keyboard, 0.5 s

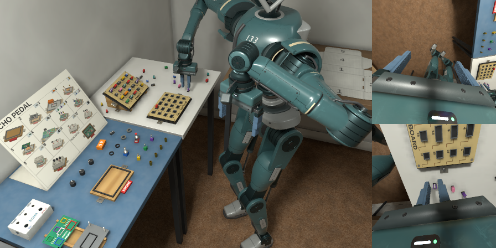R -40 910 1377, -1 100 -1, -97 -1 26, 20. L 124 608 720, 0 100 0, -68 0 73, 110. Base. Camera 1817, -3 65 76, 100 4 0

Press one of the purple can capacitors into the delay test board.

R> d6 f7 w17
